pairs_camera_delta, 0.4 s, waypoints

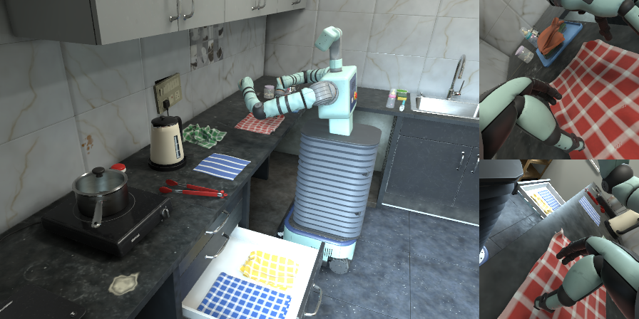R 233 -275 2150, -2 89 45, -40 41 -82, 65, tips 12 0 104, 18 78 105, 3 79 105. L 80 -311 2158, -2 89 45, -39 41 -83, 66, tips 12 0 105, 18 -78 105, 3 -79 105. Base. Camera 1597, 2 -89 -45

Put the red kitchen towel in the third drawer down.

R: position x=+0 y=+0 z=+1 rotation rx=-0.1 ry=+0.0 rz=-0.2 grip=-1 thumb thumb_x=+0 thumb_y=+0 thumb_z=+0 index index_x=+0 index_y=+0 index_z=+0 middle middle_x=+0 middle_y=+0 middle_z=+0 | L: position x=+0 y=+0 z=+1 rotation rx=+0.0 ry=+0.2 rz=-0.1 grip=-1 thumb thumb_x=+0 thumb_y=-1 thumb_z=+0 index index_x=+0 index_y=+0 index_z=+0 middle middle_x=+0 middle_y=+1 middle_z=+0
